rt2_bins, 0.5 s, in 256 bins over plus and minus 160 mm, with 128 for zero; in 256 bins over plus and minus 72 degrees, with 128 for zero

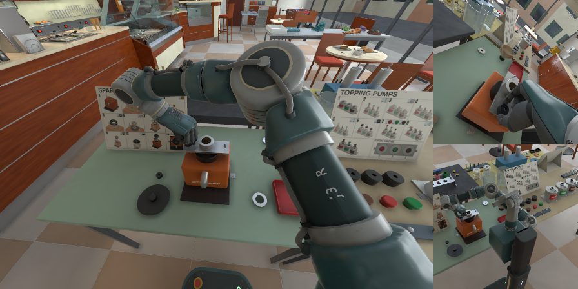R 481 145 200, 0 0 -100, 3 -100 0, 10, tips 15 29 125, 15 65 127, 6 43 74, -10 41 66, -21 39 60. Base. Head 6 46. Camera 134 8 556, 69 7 -72, 10 -99 0

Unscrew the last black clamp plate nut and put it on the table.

0 128 127 128 128 128 150 255 130 139 123 131 116 123 128 128 126 128 128 126 129 128 125 128 128 128 128 128
